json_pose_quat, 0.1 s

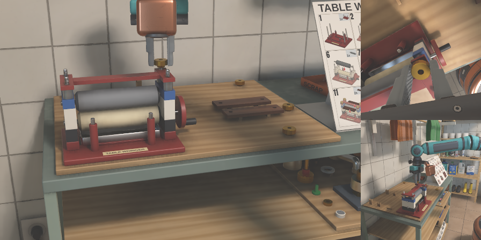R 781 306 932, 0 0 -100, -35 -94 0, 27. Camera -106 592 1149, 88 -32 -35, -35 -94 -1
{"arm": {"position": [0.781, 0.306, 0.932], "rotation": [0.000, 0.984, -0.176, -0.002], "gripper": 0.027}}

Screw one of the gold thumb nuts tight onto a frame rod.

{"arm": {"position": [0.782, 0.306, 0.932], "rotation": [0.001, 0.931, -0.365, 0.002], "gripper": 0.021}}
